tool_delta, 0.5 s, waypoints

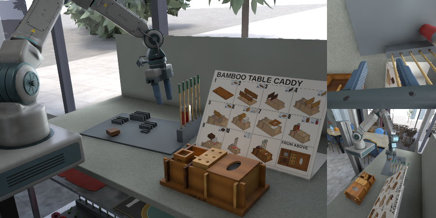R -22 363 1205, 12 99 -8, 58 -1 81, 54. Base. Camera 1345, -2 32 95, 100 7 0

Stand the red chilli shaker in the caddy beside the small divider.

R514625501500494496500 B500500500
